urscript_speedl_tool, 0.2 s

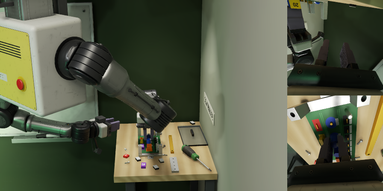R 5 844 1796, 0 100 0, 100 0 2, 16. L -144 798 1827, 75 8 66, -66 -5 75, 29. Base. Camera 884, -1 34 94, 100 2 0

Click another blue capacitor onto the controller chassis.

speedl(in_tool([0.000, 0.000, 0.000, 0.00, 0.00, 0.00]), a=5) # right
rq_move(170) # right
speedl(in_tool([0.000, 0.000, 0.000, 0.00, 0.00, 0.00]), a=5) # left
rq_move(176) # left
set_base([0.000, 0.000, 0.00])
